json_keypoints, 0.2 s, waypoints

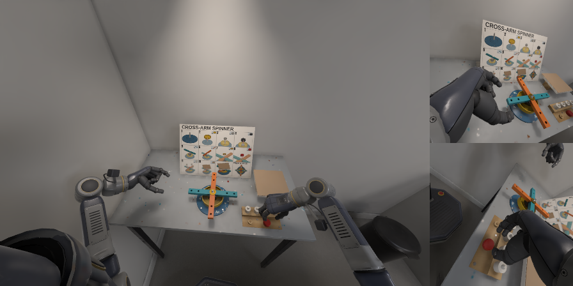R 407 -180 75, -1 0 -100, -9 100 0, 34, tips 14 22 124, 24 72 126, 6 71 125, -10 40 66, -21 39 59. L 425 282 193, 8 -80 -59, -100 -10 0, 41, tips 15 -8 125, 15 -85 126, 6 -43 74, -10 -41 66, -21 -39 60. Base. Camera 116 14 710, 75 12 -65, 16 -99 0
{"right": {"points": [407.8, -179.7, 195.3, 409.5, -206.9, 75.3, 404.7, -152.8, 75.2], "thumb": [14.5, 22.0, 124.5], "index": [23.5, 71.6, 125.5], "middle": [5.8, 71.2, 125.0], "ring": [-10.2, 40.4, 66.2], "little": [-21.3, 39.3, 59.4]}, "left": {"points": [415.0, 378.4, 263.6, 394.3, 279.1, 192.6, 454.8, 285.0, 192.7], "thumb": [15.1, -8.4, 124.7], "index": [14.7, -85.2, 125.6], "middle": [5.7, -43.1, 73.8], "ring": [-10.0, -40.6, 66.3], "little": [-21.1, -39.2, 59.7]}, "base": [0.0, 0.0, 0.000]}

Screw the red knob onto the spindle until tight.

{"right": {"points": [408.5, -178.6, 168.8, 410.3, -206.0, 48.8, 405.5, -151.6, 48.8], "thumb": [13.7, 22.5, 124.5], "index": [23.5, 71.8, 125.5], "middle": [5.7, 71.3, 125.5], "ring": [-10.2, 40.5, 66.3], "little": [-21.5, 39.3, 58.7]}, "left": {"points": [415.0, 378.5, 263.5, 394.3, 279.2, 192.5, 454.7, 285.1, 192.7], "thumb": [15.0, -8.5, 124.7], "index": [14.7, -85.4, 125.6], "ring": [-10.1, -40.3, 65.9], "little": [-20.8, -39.2, 59.8]}}
